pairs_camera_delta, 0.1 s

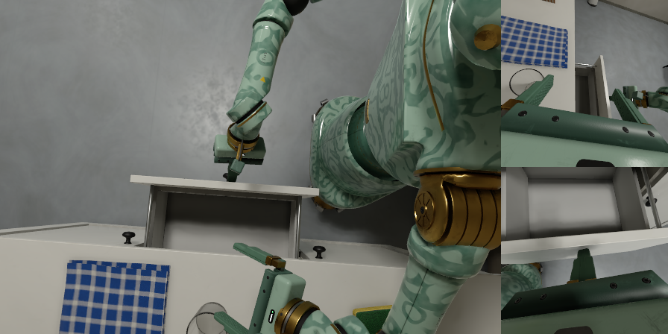R -45 24 813, -20 65 73, -97 -4 -24, 0. L -30 194 550, -71 -19 68, 27 -96 2, 110. Camera 1564, -1 -12 -99

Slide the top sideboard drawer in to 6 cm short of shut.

R: position x=-3 y=+44 z=-6 rotation rx=-3.0 ry=+1.1 rz=+0.9 grip=+1 | L: position x=+0 y=-1 z=+1 rotation rx=+0.1 ry=+0.0 rz=+0.1
